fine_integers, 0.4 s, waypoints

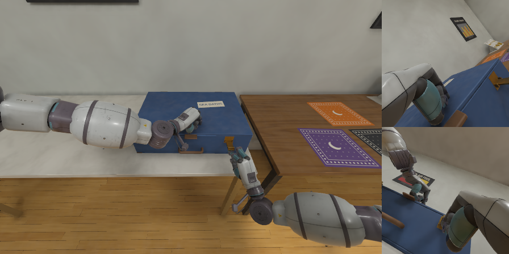R 607 -191 99, 94 27 -20, 19 6 98, 0, tips 30 54 100, 26 59 153, 8 54 94. L 738 -39 168, 51 -38 -77, -62 45 -64, 0, tips 30 -55 100, 26 -61 154, 8 -54 93. Base. Head 0 43. Camera 201 0 642, 73 0 -68, 0 -100 0
60734,-19142,9935,11896,15821,12857,0,3015,5386,10002,2603,5918,15340,820,5443,9351,73812,-3892,16825,-12224,24072,-8722,0,2971,-5471,9968,2555,-6135,15394,806,-5407,9326,0,0,0,0,7498

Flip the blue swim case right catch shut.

61075,-19148,12249,11457,15162,13326,0,3010,5519,9987,2581,6071,15357,823,5442,9410,73873,-3875,16614,-12230,24087,-8701,0,2924,-5485,9952,2513,-6161,15391,804,-5406,9316,13,-1,0,0,7492
